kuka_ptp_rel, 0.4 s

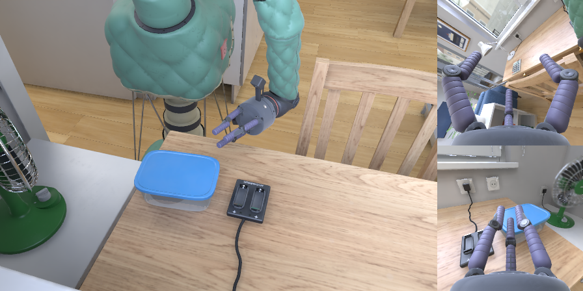R joints 21 43 57 73 94 -114 152, 280 -434 121, -43 -90 10, -75 42 51, 23. L joints 10 18 29 103 84 66 5, 526 21 361, 29 -96 -7, -89 -24 -38, 102. Torso joints 254. Camera 417 -962 631, -19 69 -70, 96 27 0

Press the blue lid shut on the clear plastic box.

R: PTP_REL {A1 3.22, A2 -13.07, A3 -1.60, A4 22.42, A5 -16.32, A6 13.23, A7 -14.14}
R: GRIP(48.9)
